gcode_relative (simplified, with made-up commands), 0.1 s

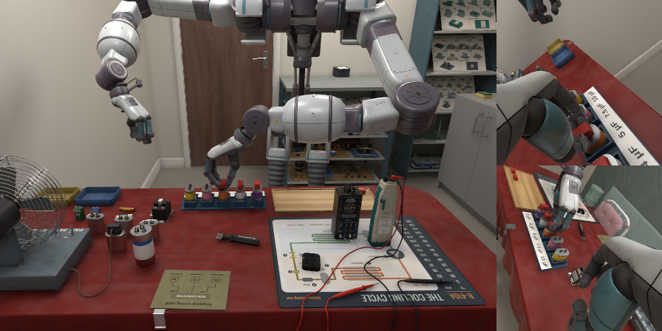R 375 -527 196, 1 -1 -100, 57 82 0, 10, tips 24 37 133, 26 80 136, 8 54 93. L 416 -224 91, 1 -1 -100, -9 100 -1, 12, tips 21 -42 153, 34 -74 154, 10 -73 154. Base. Camera 1438 65 600, -90 -18 -39, -19 98 -1

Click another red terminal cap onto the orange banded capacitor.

T2 G91 G1 X-0.1 Y0.0 Z-3.0 A0.0 B0.0 C0.0 S0.4
